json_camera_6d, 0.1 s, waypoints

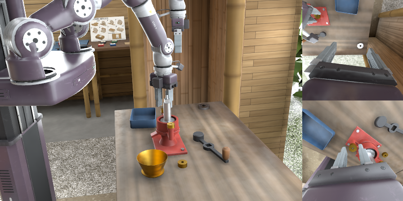R 50 14 1153, 4 94 35, 78 19 -60, 37. L 114 -226 1273, 4 94 35, 8 -35 93, 94. Base. Camera 552, -5 -94 -35
{"right": {"position": [0.050, 0.014, 1.153], "rotation": [0.622, -0.295, 0.725, 0.782, 0.186, -0.595], "gripper": 0.037}, "left": {"position": [0.114, -0.226, 1.273], "rotation": [-0.996, 0.012, 0.090, 0.080, -0.353, 0.932], "gripper": 0.094}, "base": [0.000, 0.000, 0.000]}

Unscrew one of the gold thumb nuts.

{"right": {"position": [0.052, 0.027, 1.158], "rotation": [0.635, -0.301, 0.711, 0.771, 0.190, -0.608], "gripper": 0.013}, "left": {"position": [0.114, -0.226, 1.273], "rotation": [-0.996, 0.014, 0.091, 0.080, -0.350, 0.934], "gripper": 0.094}, "base": [0.000, 0.000, 0.000]}
